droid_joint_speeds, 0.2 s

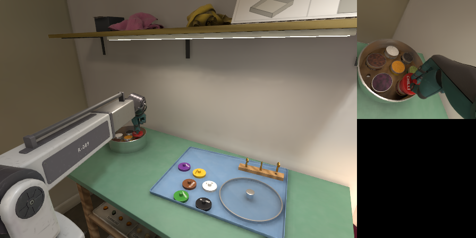R joints -4 89 163 19 -56 -32, 782 110 102, 1 0 -100, 87 50 1, 6, tips 15 36 122, 23 58 122, 6 56 123, -8 29 64, -17 31 56. Torso joints 654. Base. Camera -137 -440 586, 88 29 -38, 31 -95 -3

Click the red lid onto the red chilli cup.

[0.00, -0.15, 0.011, 0.03, 0.14, -0.06, 1.00, 0.000, 0.000, 0.000, 0.000, 0.000, 0.000, 0.000, 0.000, 0.000, 0.000, 0.000, 0.000, 0.000, 0.000, 0.000, 0.000, 0.000, 0.000, 0.00]
